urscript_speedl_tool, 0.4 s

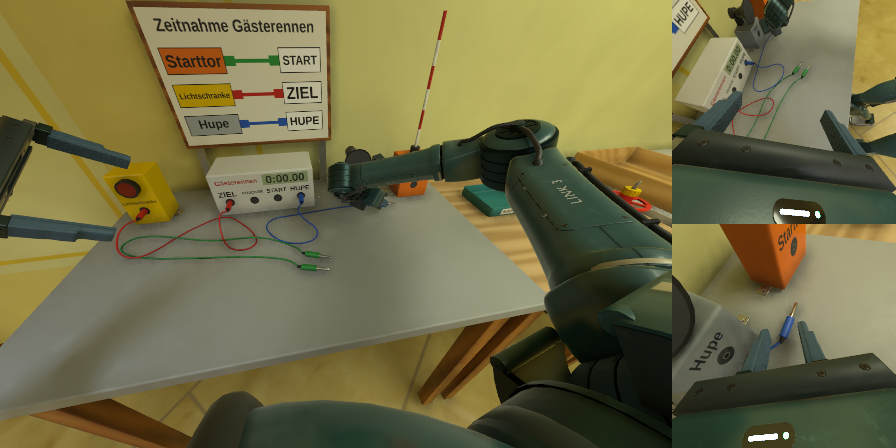R 124 363 568, 54 62 57, 72 1 -69, 38. L -295 152 255, 65 61 46, 27 38 -89, 110. Base. Camera 397, 0 62 78, 100 0 0

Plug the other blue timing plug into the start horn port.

speedl(in_tool([-0.007, 0.000, 0.051, 0.01, 0.00, -0.01]), a=5) # right
rq_move(166) # right
speedl(in_tool([0.000, 0.000, 0.000, 0.00, 0.00, 0.00]), a=5) # left
rq_move(0) # left
set_base([0.000, 0.000, 0.000])
